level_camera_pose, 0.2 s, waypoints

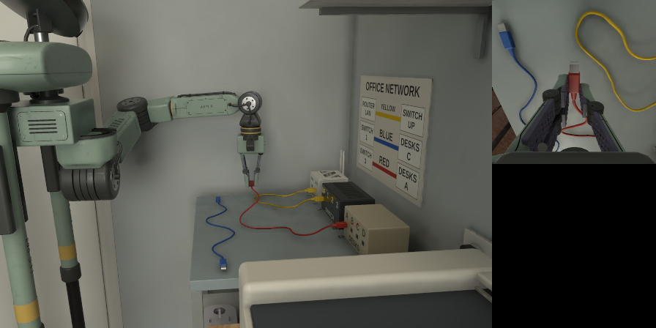R 12 350 1225, 0 100 0, 100 0 -4, 14. Base. Camera 441, 0 23 97, 100 2 0
R503587556500600500600500496014 B500500500

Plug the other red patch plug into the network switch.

R508587551500600500598500479000
